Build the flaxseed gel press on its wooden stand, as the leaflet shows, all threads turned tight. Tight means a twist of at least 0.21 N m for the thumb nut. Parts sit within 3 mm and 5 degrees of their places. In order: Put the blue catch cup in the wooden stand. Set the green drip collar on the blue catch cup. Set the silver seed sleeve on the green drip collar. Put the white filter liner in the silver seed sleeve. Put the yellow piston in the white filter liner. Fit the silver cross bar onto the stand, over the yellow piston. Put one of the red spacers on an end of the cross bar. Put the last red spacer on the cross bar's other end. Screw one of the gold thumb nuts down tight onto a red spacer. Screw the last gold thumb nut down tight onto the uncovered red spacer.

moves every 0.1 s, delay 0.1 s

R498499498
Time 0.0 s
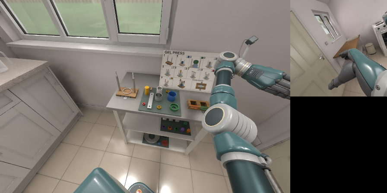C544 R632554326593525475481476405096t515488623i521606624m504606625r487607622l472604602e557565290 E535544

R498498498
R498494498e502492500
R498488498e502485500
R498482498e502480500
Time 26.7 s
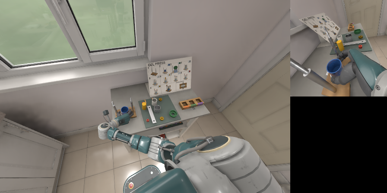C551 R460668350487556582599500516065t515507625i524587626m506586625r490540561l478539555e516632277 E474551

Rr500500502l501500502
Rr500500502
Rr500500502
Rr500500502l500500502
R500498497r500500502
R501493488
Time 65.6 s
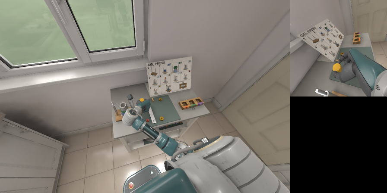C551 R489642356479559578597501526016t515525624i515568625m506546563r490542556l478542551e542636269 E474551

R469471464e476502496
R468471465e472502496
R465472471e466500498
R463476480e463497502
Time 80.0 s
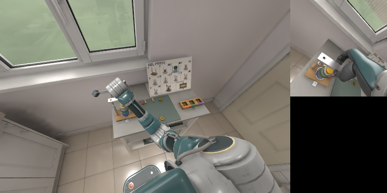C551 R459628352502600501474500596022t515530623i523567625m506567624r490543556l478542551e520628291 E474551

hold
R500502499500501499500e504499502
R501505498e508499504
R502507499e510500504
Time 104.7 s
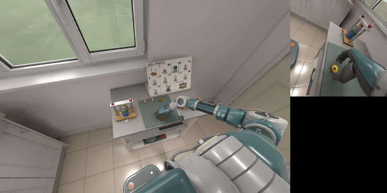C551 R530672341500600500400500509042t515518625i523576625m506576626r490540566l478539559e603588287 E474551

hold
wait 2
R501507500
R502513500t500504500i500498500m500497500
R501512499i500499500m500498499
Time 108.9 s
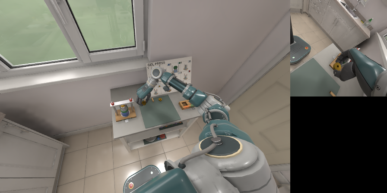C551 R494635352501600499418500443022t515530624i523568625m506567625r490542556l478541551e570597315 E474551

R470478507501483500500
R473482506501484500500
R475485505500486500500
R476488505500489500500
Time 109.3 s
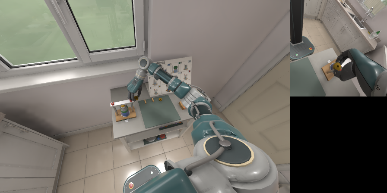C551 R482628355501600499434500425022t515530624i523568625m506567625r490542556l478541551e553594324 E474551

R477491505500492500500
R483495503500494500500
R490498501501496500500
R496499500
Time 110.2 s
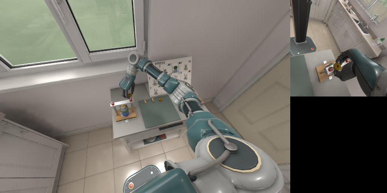C551 R474626357500600500442500419022t515530624i523568625m506567625r490542556l478541551e544592327 E474551

R501513499
R501513499500500501500
R500509499
R499507498
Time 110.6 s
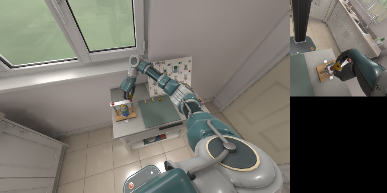C551 R475631357499600500442499419022t515530624i523568625m506567625r490542556l478541551e544594326 E474551

R499506498
R500505499
R500504499
hold
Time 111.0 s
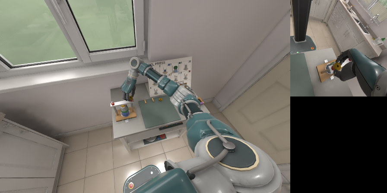C551 R474633358499600500442499419022t516530624i523568625m506567625r490542556l478541551e544595325 E474551

R500501499500504500500
R500502499499523500500
R500502498499543499500
R501502498500553499500
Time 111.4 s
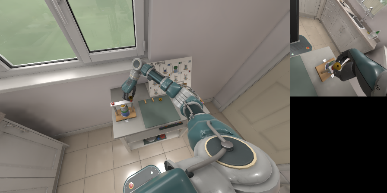C551 R475633358500600499413500450022t516530624i523568625m506567625r490542556l478541551e551598322 E474551

R500502498500551500500t500514495i500494499m500494498r500501500e541510480
R500501498499532501500
R500501498499512501500
R499501499500503500500
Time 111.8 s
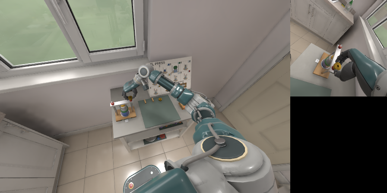C551 R474633357499600499401498487022t515531623i524568625m506568625r490543556l478541551e562600317 E474551

hold
hold
R490500497t501507498i499497499m500496499
R484499493t501500500i500501500m500499500
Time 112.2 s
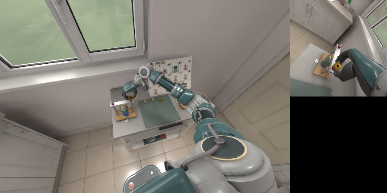C551 R473633357499600500401499487023t514528624i524566624m506566624r490543556l478541551e561601317 E474551

R492499480t500503499i500501500m500502500
R504500470t501507499m500502501
R513500482i500499500
R517499506t501501500r500499502l500499502
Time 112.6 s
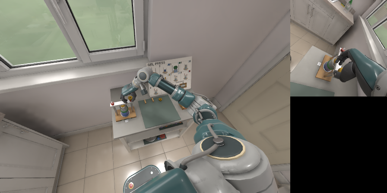C551 R475633350499600500401499487023t515529623i524567625m506567625r490543556l478541551e566601315 E474551

R509500528t500498501i500500501r500497504l500499503
R498500539t500497501m500501500r500497504
R489501535m498492498r500498503
R484501518i498494499r500500502l501500502
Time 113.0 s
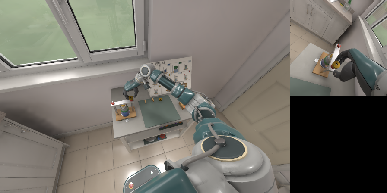C551 R475633363499600499401499487027t515527624i525570626m506569625r490540560l478540554e560600319 E474551

R485499490m500499500r500500502l500500503
R490497468t500499500r500500502
R502498459r500500502l500500502
R511500461t506502500r500500502
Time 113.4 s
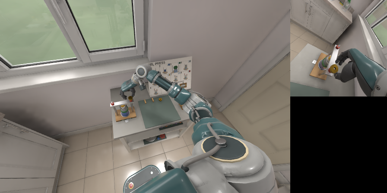C551 R472633354499600500401499487034t508519624i524567625m506567625r490540563l478540557e562601316 E474551

R515500481t509509500r500500502l501500501
R515500508t503503500r500500502l501500501
R507500529t500501500i500501500
R497500539l500499501
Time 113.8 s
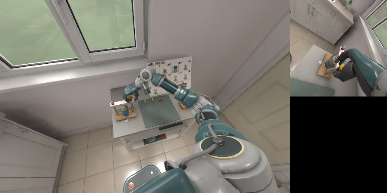C551 R477633355498600499401498487029t516526624i524567625m508574627r490540565l479540558e565601316 E474551

R489501535
R485501518i498494499m499495499
R485499489m500499500l501500501
R491498468i500499500
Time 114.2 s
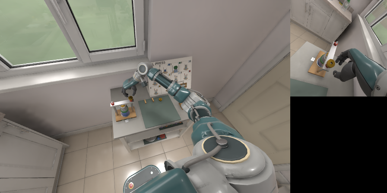C551 R471633360499600499401499487027t513526624i523567625m506567625r490540565l479539559e558600318 E474551

R503499460m500501500r500500501
R511499462t507503500
R514499481t509508500
R515500507t502503500
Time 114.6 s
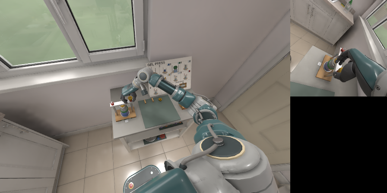C551 R475633350499600500401499487027t515526625i524568625m506568625r490540566l479539559e566602314 E474551

R508501529t500501500
R498500539t499499500
R489501535m499492499
R484501519i498494499m500495499
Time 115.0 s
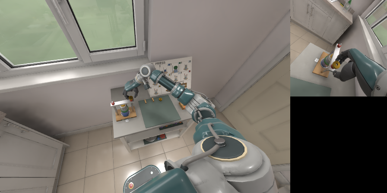C551 R475633363499600499401499487029t515526625i524571626m506569626r490540566l479539560e560600319 E474551

R485499490m500499500
R491497468
R502499459
R511500462t506504500
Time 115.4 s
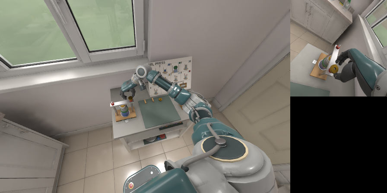C551 R472633354499600500401499487034t509518625i523567625m506567625r490540566l479539560e561602316 E474551

R515499481t508509499
R515500508t502503499
R507501530
R497500539t499499500
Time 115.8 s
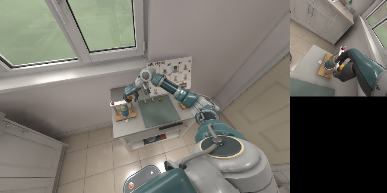C551 R476633358498600499401498487031t516526624i524570626m507575627r490540566l479539560e565601316 E474551

R489501534
R485500518m499495498
R486499490m500499499
R491498468
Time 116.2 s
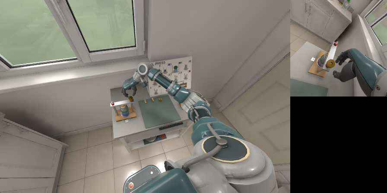C551 R472633362499600499401499487027t515526624i523568625m506567625r490540566l479539560e557600318 E474551

R502499459
R511499462t506504500
R515499482t507509500
R515500508t502503500
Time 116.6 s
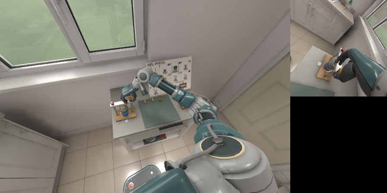C551 R475633350499600500401499487027t515525624i523567625m506567625r490540566l479539560e566602314 E474551

R507501529t500501500
R497500539t499499500
R489501535
R485501519m499495499
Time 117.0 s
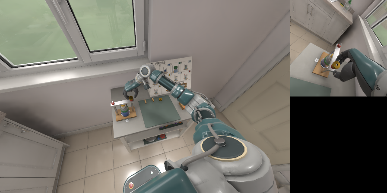C551 R475634363499600499401499487028t515526624i524570626m506568625r490540566l479539560e560600318 E474551

R486499490m500499500
R491497468
R502498459e520503490
R511500462t506504500
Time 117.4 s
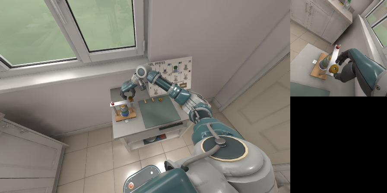C551 R472633354499600500401499487034t509518625i523567625m506567625r490540566l479539560e562601316 E474551

R515500481t507509499
R515500508t502503499
R507500530
R497500539t499499500
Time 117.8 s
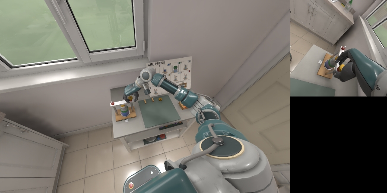C551 R477633355498600499401498487029t516527624i523567625m508574627r490540566l479539560e565601316 E474551

R489501535
R485501518m499495499
R485499490m500499500
R490497468
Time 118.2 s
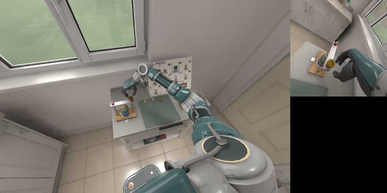C551 R471634360499600499401499487027t513525624i523568625m506567625r490540566l479539560e558600318 E474551

R502498460m500501500
R511500462t506503500
R515500481t509509500
R516500507t503503500
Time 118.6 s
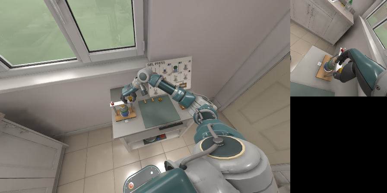C551 R475633350499600500401499487028t515525624i523567625m506568625r490540566l479539560e566601314 E474551

R508500529t500501500
R497500539
R489501535m498492499
R485501519
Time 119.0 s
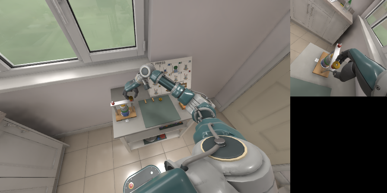C551 R475634363499600499401499487028t515526624i524570626m506569625r490540566l479539560e560600319 E474551

R485499490m500499500
R490497468
R502499459
R511500461t506503500
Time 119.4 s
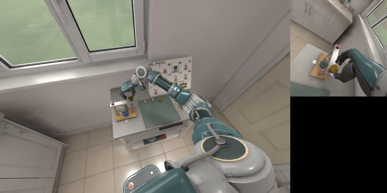C551 R472634354499600500401499487034t509518625i523567625m506568625r490540566l479539560e562601316 E474551

R515499481t508509500
R515500508t502503500
R507501530
R498500536t499499500
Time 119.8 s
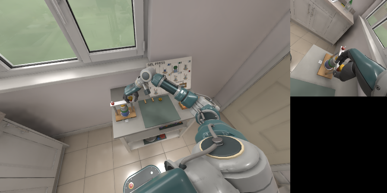C551 R477634355498600499401498487029t516527625i523567625m508574627r490540566l479539560e565601316 E474551

R494501519
R493501494m499495498
R495499486i499494499m500499500
R498498491
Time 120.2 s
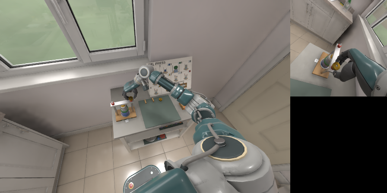C551 R474634357499600499401499487027t515526625i524568625m506567625r490540566l479539560e562601316 E474551

hold
Ri501500500
Ri500501500
hold
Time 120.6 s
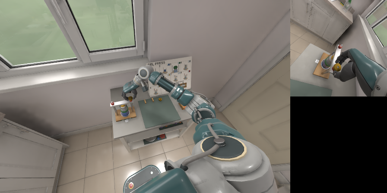C551 R474634357499600499401499487027t515525625i524567625m506568626r490540566l479539560e562601316 E474551

R496499498
R488499497
R490500489
R502500475t500506499
R512500476t502510499
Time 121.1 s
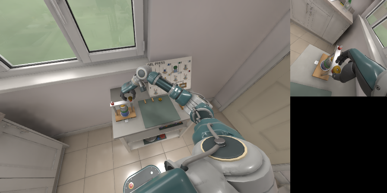C551 R472634354499600499401499487034t513519625i523568625m506568626r490540566l479539560e563602315 E474551

R518499495
R513499518t501501500
R503501536t500499500
R494500531m499497499
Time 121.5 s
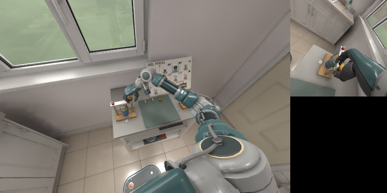C551 R477634355498600499401498487029t515527624i523568625m508575627r490540566l479539560e564601317 E474551

R492500505m498490497
R494500488i499494499m499497499
R497499488i499495499
Rm500501500
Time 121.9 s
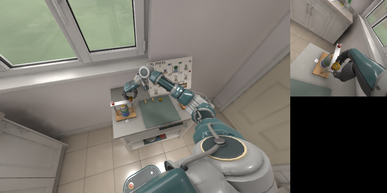C551 R474634357499600499401499487027t515526624i524569625m506567625r490540566l479539560e562601316 E474551

Ri500497500m501500500
Ri500498500m501500500
hold
Rm500497500
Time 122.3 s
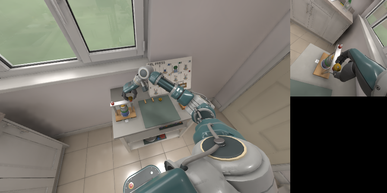C551 R474634357499600499401499487026t515525624i523566625m507566626r490540566l479539560e562601316 E474551

R500500499i500501500m500495500
R500501499m500495500
Rt501514497i499494499m499495498r500501499l500500499
Rt503527491i499487497m499489495r500500497l500500497
Rt503530489i499486496m499488494
R499500498500503500500t502526491i499489496r500500497
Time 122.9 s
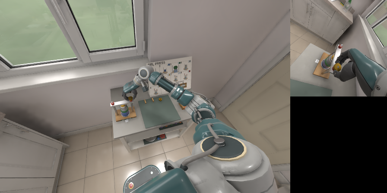C551 R474634357499600499401499487021t515528624i524564625m506566625r490540564l479540557e562601316 E474551

R499500498500516499500i498488496m500487495r500500497l501500498
R499500499500530499500t503527490i498488496m500486494r500500497l501501498
R499500500500537500500t504531488i497487496m500484494r500500497l500501498
R500500500500538500500t506534485i497485495m499482492r500500497l500500498
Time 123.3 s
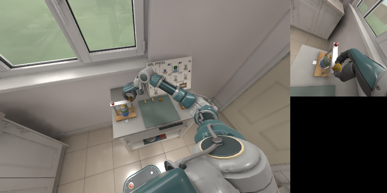C551 R474634357499600499403499524021t513529624i524563625m507566625r490540561l479540555e567603313 E474551

R500500500499538499500t507536484m498481491l500500498
R500501501499538499500i497485494r500501497l500501498
R501501501500539499500t509535485m499480491l500501498
R502500501500539499500
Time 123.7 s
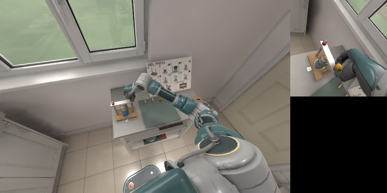C551 R474634357499600499431500572020t510529624i524562624m506567625r490541557l479541552e565608310 E474551

R502500501500539499500t511535484r499501499l500501499
R502500499500536499500
R502500499500523499500t515535484r499502499
R502500499500509499500t512527490i498488496m498484494r500501500
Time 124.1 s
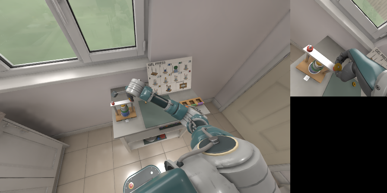C551 R474634357498600500471500596019t507530623i524562624m507567625r490542556l478542551e556614307 E474551

Rt505509498i499496499m499494498
Rt501499500i499501500m501500500r500499500
Rt501498500i499502500m501501500r500499500
Rt501498500i499502500m500501500
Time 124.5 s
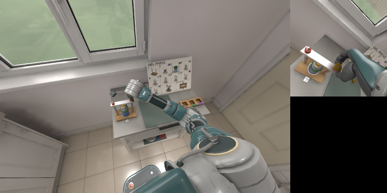C551 R474634357498600500473500596024t507528623i525566625m508568626r490541556l478542551e556615307 E474551

Rt500498500m500502500
Rt501493500i499504499m500505499r500500502l500499501
Rt504493501i499506500m499504500r500498503l500498503
Rt506495501i499507500m499502500r500499505l501498505
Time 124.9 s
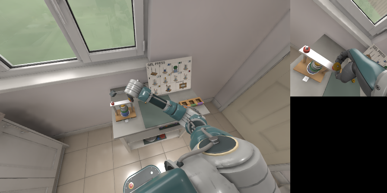C551 R474634357499600500473500596033t509523623i524570625m507572625r490541558l478541552e555615307 E474551

Ri500503501l500499503
Rt504500501i500500501r500500503
Ri500498500r500500502l500500502
Rr500500502
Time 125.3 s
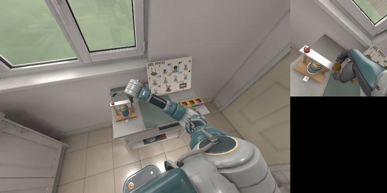C551 R474634357499600500473500596036t515521625i524572625m506573625r490540563l478540557e555615307 E474551

Rr500500502
Rr500500502l500500502
R500497499r500500502
R502488500
R506480502500499500500l501500501
